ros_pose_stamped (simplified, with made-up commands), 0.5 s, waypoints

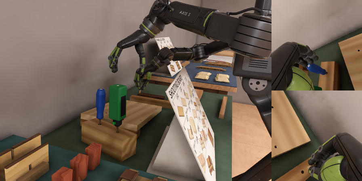R 537 -52 85, 12 6 -99, 85 50 13, 0, tips 15 37 124, 24 52 126, 6 52 125, -10 41 63, -21 39 57. L 440 396 261, 0 -1 -100, -98 -20 0, 73, tips 15 -3 124, 21 -91 126, 4 -91 125, -12 -91 122, -28 -93 108. Base. Camera 142 1153 408, 32 -91 -26, -94 -35 7
right_pose: {position: {x: 0.5369, y: -0.0522, z: 0.0853}, orientation: {x: 0.496, y: 0.866, z: 0.054, w: 0.038}}
right_gripper: {position: 0.0000}
right_thumb: {thumb_x: 0.0153, thumb_y: 0.0374, thumb_z: 0.1243}
right_index: {index_x: 0.0239, index_y: 0.0517, index_z: 0.1257}
right_middle: {middle_x: 0.0061, middle_y: 0.0515, middle_z: 0.1251}
right_ring: {ring_x: -0.0098, ring_y: 0.0410, ring_z: 0.0631}
right_little: {little_x: -0.0213, little_y: 0.0390, little_z: 0.0574}
left_pose: {position: {x: 0.4397, y: 0.3955, z: 0.2608}, orientation: {x: 0.776, y: -0.631, z: 0.004, w: 0.003}}
left_gripper: {position: 0.0730}
left_thumb: {thumb_x: 0.0154, thumb_y: -0.0028, thumb_z: 0.1242}
left_index: {index_x: 0.0206, index_y: -0.0909, index_z: 0.1256}
left_middle: {middle_x: 0.0041, middle_y: -0.0906, middle_z: 0.1253}
left_ring: {ring_x: -0.0122, ring_y: -0.0908, ring_z: 0.1218}
left_little: {little_x: -0.0277, little_y: -0.0930, little_z: 0.1079}
base: {forward: 0.0000, left: 0.0000, turn_left: 0.000}

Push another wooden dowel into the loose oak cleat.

right_pose: {position: {x: 0.5338, y: -0.0512, z: 0.0781}, orientation: {x: 0.496, y: 0.866, z: 0.056, w: 0.041}}
right_thumb: {thumb_x: 0.0154, thumb_y: 0.0402, thumb_z: 0.1236}
right_index: {index_x: 0.0230, index_y: 0.0504, index_z: 0.1246}
right_middle: {middle_x: 0.0060, middle_y: 0.0500, middle_z: 0.1244}
right_ring: {ring_x: -0.0099, ring_y: 0.0406, ring_z: 0.0634}
right_little: {little_x: -0.0210, little_y: 0.0390, little_z: 0.0579}
left_pose: {position: {x: 0.4394, y: 0.3954, z: 0.2610}, orientation: {x: 0.776, y: -0.631, z: 0.003, w: 0.002}}
left_gripper: {position: 0.0731}
left_index: {index_x: 0.0206, index_y: -0.0911, index_z: 0.1255}
left_middle: {middle_x: 0.0041, middle_y: -0.0907, middle_z: 0.1254}
left_ring: {ring_x: -0.0122, ring_y: -0.0909, ring_z: 0.1218}
left_little: {little_x: -0.0276, little_y: -0.0926, little_z: 0.1076}
